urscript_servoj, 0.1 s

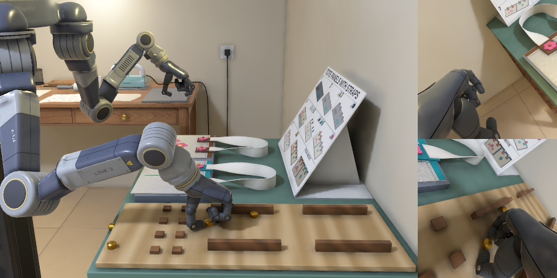R joints 56 36 -43 84 48 -81 -39, 525 -322 11, 0 0 -100, 86 51 0, 15, tips 17 26 106, 17 68 108, 6 44 74, -10 40 66, -21 39 59. L joints 87 38 -41 112 51 -102 -17, 374 439 128, 0 0 -100, -100 0 0, 30, tips 16 -16 107, 16 -78 108, 6 -44 74, -10 -40 66, -21 -39 60. Torso joints 531. Base. Camera 571 -1152 473, -5 95 -30, 100 5 -1
servoj([0.9754, 0.6212, -0.7442, 1.4649, 0.8432, -1.4099, -0.6725]) # right
rq_move(216) # right
set_thumb([0.017, 0.026, 0.106]) # right
set_index([0.017, 0.068, 0.108]) # right
set_middle([0.006, 0.044, 0.074]) # right
set_ring([-0.010, 0.040, 0.066]) # right
set_little([-0.021, 0.039, 0.059]) # right
servoj([1.5136, 0.6591, -0.7091, 1.9556, 0.8880, -1.7736, -0.3050]) # left
rq_move(176) # left
set_thumb([0.016, -0.016, 0.107]) # left
set_index([0.016, -0.078, 0.108]) # left
set_middle([0.006, -0.044, 0.074]) # left
set_ring([-0.010, -0.040, 0.066]) # left
set_little([-0.021, -0.039, 0.060]) # left
set_torso([0.531])
set_base([0.000, 0.000, 0.0000])

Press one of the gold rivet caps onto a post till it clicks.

rq_move(233) # right
set_thumb([0.018, 0.030, 0.106]) # right
set_index([0.018, 0.063, 0.108]) # right
set_middle([0.006, 0.044, 0.075]) # right
rq_move(175) # left
set_thumb([0.016, -0.015, 0.107]) # left
set_base([0.000, 0.000, -0.0001])
